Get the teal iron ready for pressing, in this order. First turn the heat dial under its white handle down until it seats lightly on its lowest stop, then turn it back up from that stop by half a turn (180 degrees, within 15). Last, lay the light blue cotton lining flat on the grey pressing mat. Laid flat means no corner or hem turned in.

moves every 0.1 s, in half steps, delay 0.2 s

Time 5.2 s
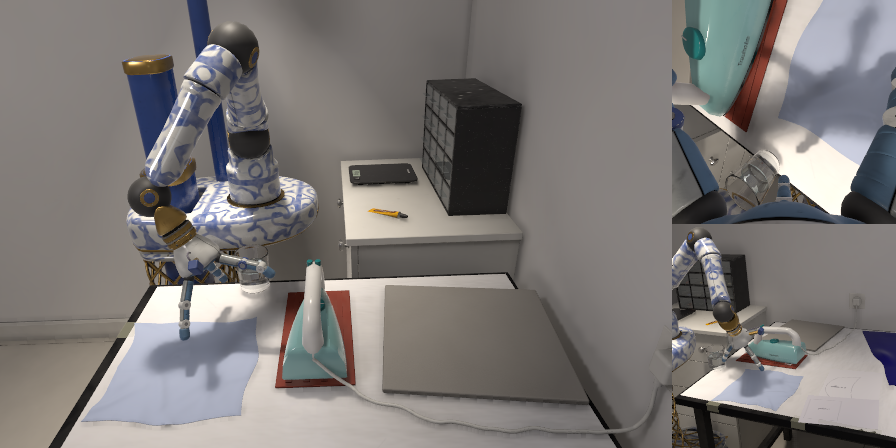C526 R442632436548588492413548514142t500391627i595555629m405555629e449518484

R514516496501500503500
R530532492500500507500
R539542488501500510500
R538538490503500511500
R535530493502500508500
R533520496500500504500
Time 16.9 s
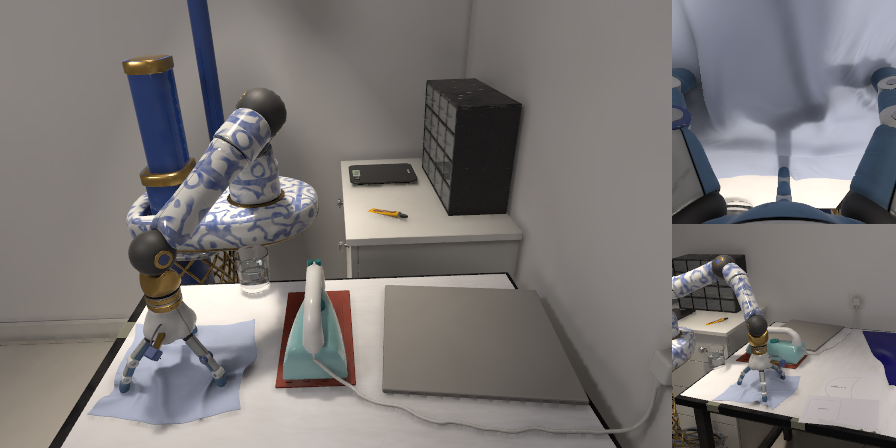C526 R421653413499600500412499547142t500403635i585549637m415549637e462546468

R502504501
R502504501
Rt500505503i492495505m508495505
R500504500t500505503
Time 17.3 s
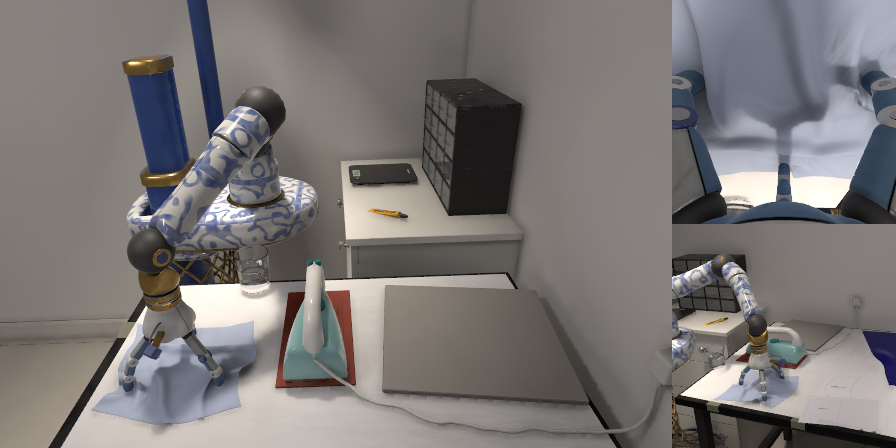C526 R421652413500600500412500547142t500408639i579545639m421545639e462546468

Rt500505503i492495505m508495505
R502504501t500505503i491495505m508495505
Rt500506503m509495505
Rt500506503i491495504m509495504
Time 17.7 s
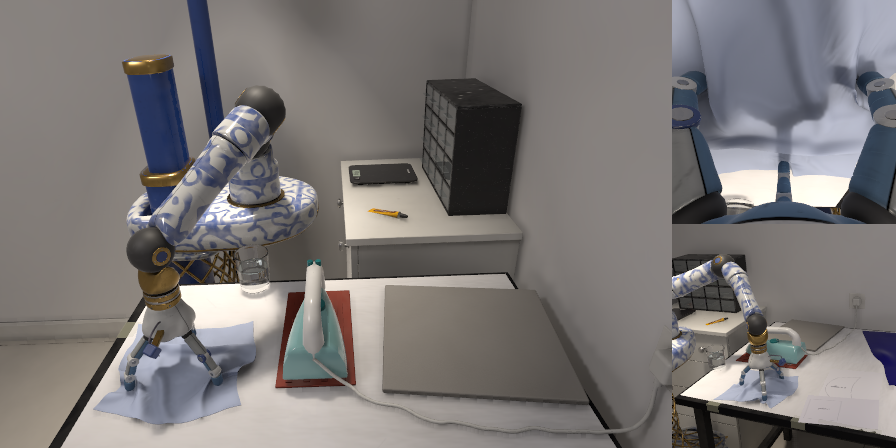C526 R421652413500600500412500547142t500410641i577544641m424544642e462545468

Rt500507504i490495505m510495505
R500508500
Rt500515507i483490508m517490508
Rt500515507
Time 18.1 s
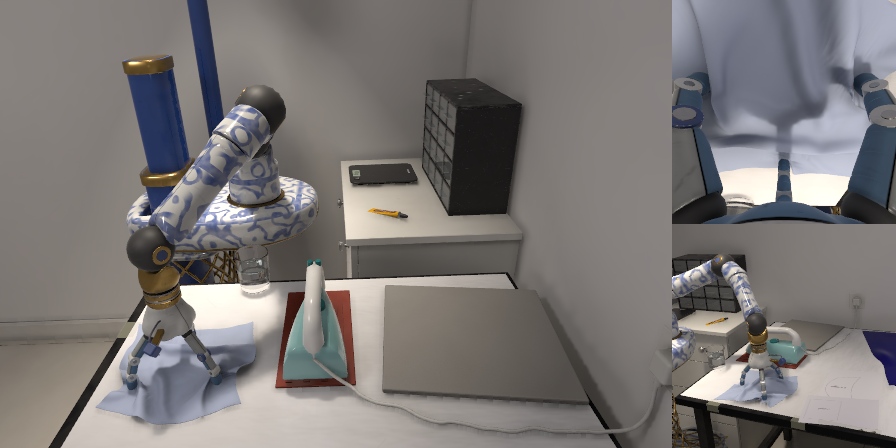C526 R421651413500600500412500547142t500413643i574543643m426543643e462545468

R502508501t500513506i486492507m514492507
R502508501t500507503i491495504m509495504
R502506501t500510503i488493505m513493505
R502504501t500511503i486492505m514492505
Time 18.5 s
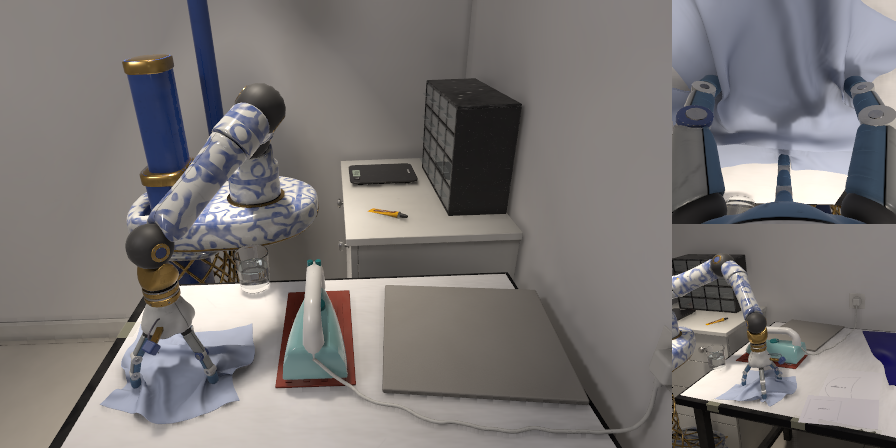C526 R421650413500600500412500547141t500421648i567539648m432539648e462544468

R500504500t500510502i486492504m514492504
R502504501t500507501i488493502m512493502
Rt500505500
R502504501t500504500i491495501m509495501
